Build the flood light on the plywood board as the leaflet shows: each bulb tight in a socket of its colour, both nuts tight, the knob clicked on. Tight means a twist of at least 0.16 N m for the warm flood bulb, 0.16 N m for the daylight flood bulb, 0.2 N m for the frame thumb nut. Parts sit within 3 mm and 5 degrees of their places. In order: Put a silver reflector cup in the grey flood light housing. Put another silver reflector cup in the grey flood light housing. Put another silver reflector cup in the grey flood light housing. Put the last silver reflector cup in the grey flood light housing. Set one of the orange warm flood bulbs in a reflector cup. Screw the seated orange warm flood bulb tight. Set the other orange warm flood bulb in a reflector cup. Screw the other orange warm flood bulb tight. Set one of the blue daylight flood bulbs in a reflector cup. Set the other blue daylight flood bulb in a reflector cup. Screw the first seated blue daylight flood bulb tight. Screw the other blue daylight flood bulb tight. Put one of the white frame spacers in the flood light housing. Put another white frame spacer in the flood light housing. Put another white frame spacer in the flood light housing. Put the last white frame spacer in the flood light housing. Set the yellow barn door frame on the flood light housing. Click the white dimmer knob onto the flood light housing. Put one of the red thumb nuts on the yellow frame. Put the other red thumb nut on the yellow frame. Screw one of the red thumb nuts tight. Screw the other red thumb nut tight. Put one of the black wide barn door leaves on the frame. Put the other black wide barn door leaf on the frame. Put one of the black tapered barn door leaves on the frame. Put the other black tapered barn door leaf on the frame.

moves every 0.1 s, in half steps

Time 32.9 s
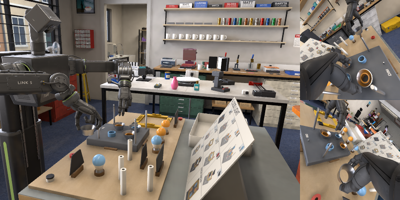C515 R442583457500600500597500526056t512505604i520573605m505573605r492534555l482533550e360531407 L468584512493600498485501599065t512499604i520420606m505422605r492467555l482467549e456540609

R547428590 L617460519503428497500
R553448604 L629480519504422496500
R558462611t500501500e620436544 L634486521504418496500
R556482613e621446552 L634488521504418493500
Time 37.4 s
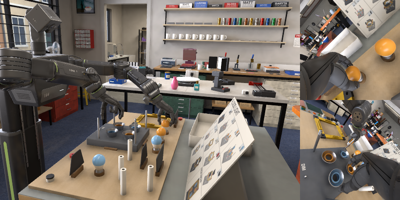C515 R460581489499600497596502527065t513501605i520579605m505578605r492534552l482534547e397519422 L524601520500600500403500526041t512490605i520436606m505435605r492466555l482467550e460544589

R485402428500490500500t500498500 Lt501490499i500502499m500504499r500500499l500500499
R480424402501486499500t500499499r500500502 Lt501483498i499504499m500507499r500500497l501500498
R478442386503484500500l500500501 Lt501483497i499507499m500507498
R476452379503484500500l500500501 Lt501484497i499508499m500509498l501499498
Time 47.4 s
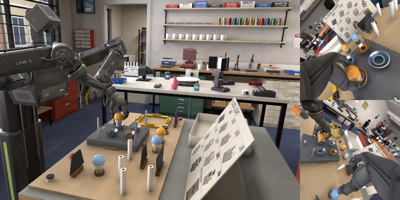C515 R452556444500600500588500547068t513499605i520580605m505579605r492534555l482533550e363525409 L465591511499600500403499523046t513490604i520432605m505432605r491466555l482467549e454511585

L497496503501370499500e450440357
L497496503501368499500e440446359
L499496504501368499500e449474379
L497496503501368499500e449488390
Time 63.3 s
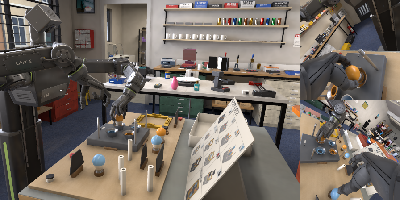C515 R452556444500600500588500547068t513499605i520580605m505579605r492534555l482533550e363526409 L465592511500600500577500563038t512487604i520436605m505436605r491464547l482465543e459539592

L499498504501416499500t500501500m500499500r500501501l500501501
L499498504500386500500t500501500i500498500m500498500
L499498504497376500500t500502500i500497500m500497500e482424554
L499496501497382500500
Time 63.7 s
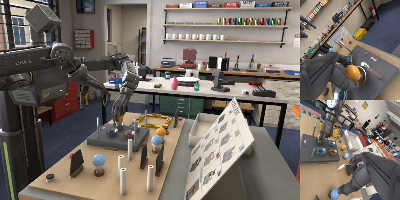C515 R452556444500600500588500547068t513499605i520580605m505579605r492534555l482533550e363526409 L465592511501600502534498594043t511489604i520434605m505433605r491466548l481466544e457531601

L499496501496394499500
L496496502497402500500t501501500i500499500e478406482
L494498503497404500500t501500500r500500502l501501503e491464489
L494498503497400500500r500501505
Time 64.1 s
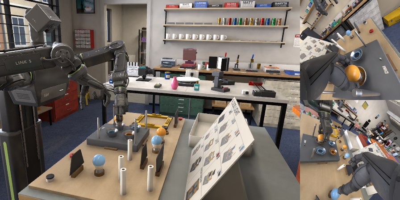C515 R452556444500600500588500547068t513499605i520580605m505579605r492534555l482533550e363526409 L465592511500600502475498597045t512490604i520432605m505432605r491466548l481466544e454516601

L499496501496390499500
L501494499497380497500
L501494499497372497500m500501500r500500502l500500501e510504425
L499496499498370496500l500500501e499476392
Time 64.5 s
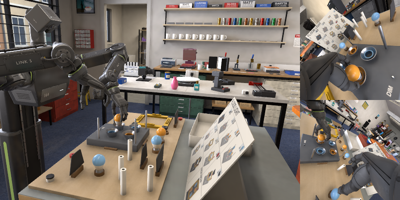C515 R452556444500600500588500547068t513499605i520580605m505579605r492534555l482533550e363525409 L465592511499600501427498569046t512490604i520432605m505431605r491467553l482467547e456519595

L499498499500368497500r500500502l500500501e478438365
L499498501501368499500l500500501e461424351
L499496501503368497500l500500501e441416346
L499496504503368497500r500500501l500500501e438442358
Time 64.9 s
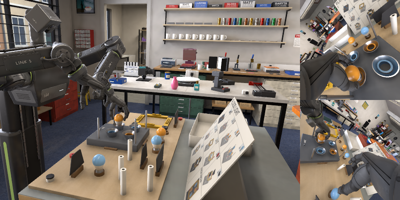C515 R452556444500600500588500547068t513499605i520580605m505579605r492534555l482533550e363525409 L465592511499600499400498491045t512490604i520432605m505432605r492467555l482467548e452508573

L499496504503368497500l500500501e448474377
L499496504501370499500e448488391
L497496503501398499500l501500501e457494417
L496496502500440500500
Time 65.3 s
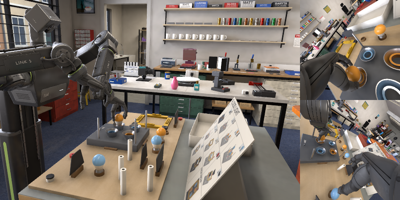C515 R452556444500600500588500547068t513499605i520580605m505579605r492534555l482533550e363525409 L465592511500600500426500433046t512490604i520432605m505432605r492467555l482467549e443504555

L494496500500474500500
L496498502
hold
hold
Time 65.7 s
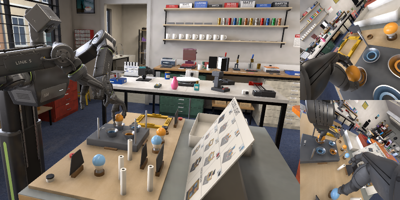C515 R452556444500600500588500547068t513499605i520580605m505579605r492534555l482533550e363525409 L465592511500600500439500420045t512490604i520432605m505432605r492467555l482467550e442503552

L499500501501502501500t501496500i500504500m500504500
Lt501495500i500505500m500505500
L499500504500504500500t500495500i500505500m500505500
L499500504500512500500t500499500i499501500m500501500
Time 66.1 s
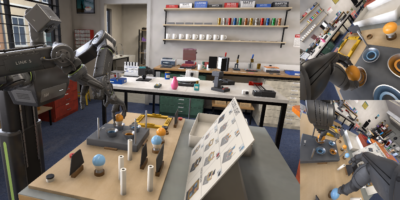C515 R452556444500600500588500547068t513499605i520580605m505579605r492534555l482533550e363525409 L465592511500600500439500421040t512488604i521435606m505435606r492467555l482467550e442504552

L499500504500546500500t500494499i499502499m500503499r500500499e521506533
L499500501500584500500t501489498i499505499m500505498r500500498l500500498e532506560
L499500501500612500500t501486498i500506499m500506498r500500497e528490573
L497498503499624499500t500487498
